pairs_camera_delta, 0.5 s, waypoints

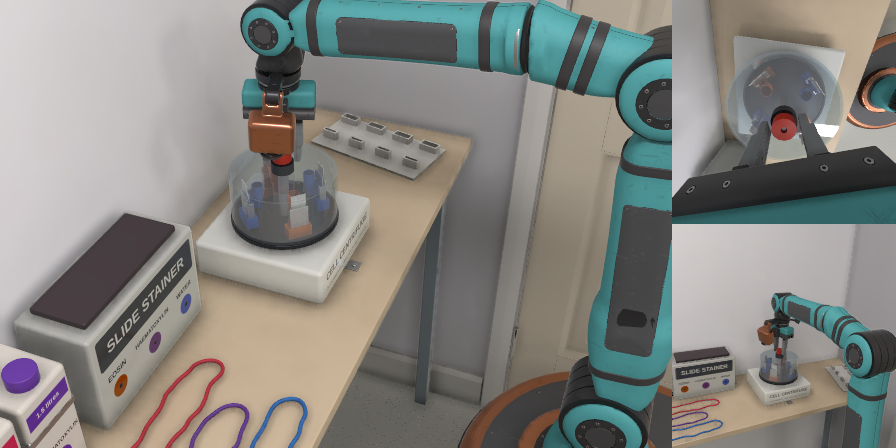R -88 -117 1384, 0 80 60, 100 2 -3, 40. Camera 943, 0 -80 -60

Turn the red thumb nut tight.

position x=+0 y=+1 z=+1 rotation rx=-0.1 ry=-3.0 rz=-2.3 grip=-40
